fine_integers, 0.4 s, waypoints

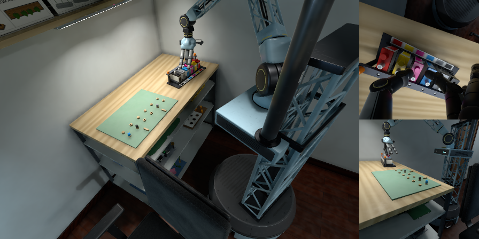R 762 -104 939, -4 6 -100, -56 82 7, 27, tips 0 -26 176, 30 123 159, 0 24 178, -30 120 161. Base. Camera -237 684 1606, 60 -38 -70, -61 -79 -9
76201,-10443,93897,9232,-29827,-994,2669,0,-2598,17574,3034,12297,15850,0,2401,17823,-3034,11979,16137,0,0,0

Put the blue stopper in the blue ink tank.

70664,4245,93851,9228,-29810,-991,2729,0,-2693,17566,3034,12465,15699,0,2419,17818,-3034,12569,15662,2,0,0
